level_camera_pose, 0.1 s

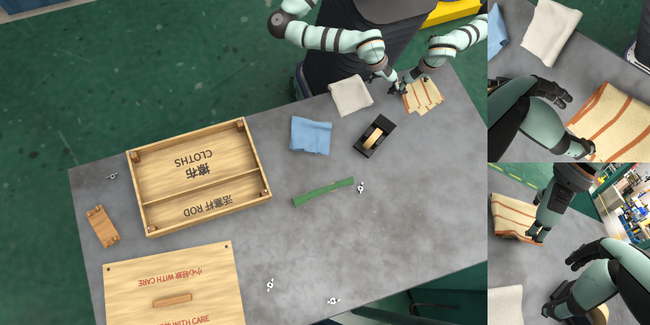R 469 1088 628, 1 100 0, 89 0 -46, 60, tips 13 3 105, 18 76 105, 4 76 105. L 620 1153 668, 51 86 2, 83 -50 24, 59, tips 12 -4 104, 18 -76 106, 3 -75 105. Base. Camera 2091, 1 95 31, 100 -1 0
R617772407501600500589500454060t500500500i500500500m500500500 L655788417551586502583450524059t500500500i500500500m500500500 B500500500

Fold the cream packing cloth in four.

Ri500499500 L656787418545589507582455536060
